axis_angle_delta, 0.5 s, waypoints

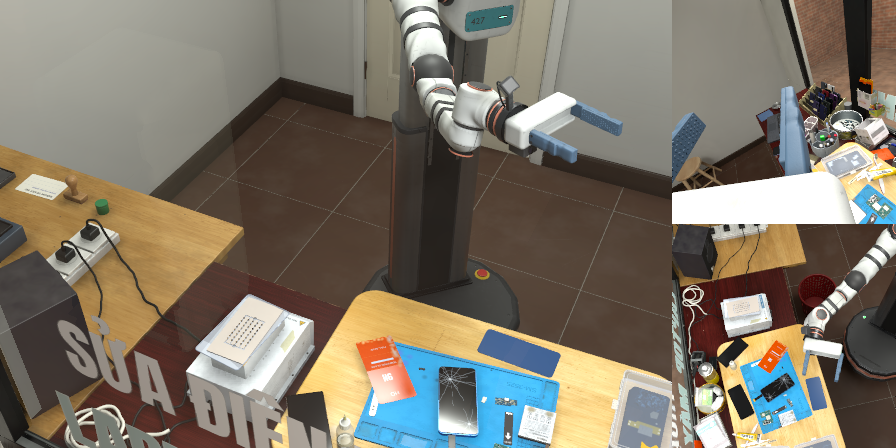R 759 -179 1362, 94 34 7, 34 -94 -4, 96. Camera 1647 -822 2098, -73 22 -64, 30 95 -2

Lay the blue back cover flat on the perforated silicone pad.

position: -3.5 0.6 -10.5; rotation: -0.53 0.68 0.51 34.2
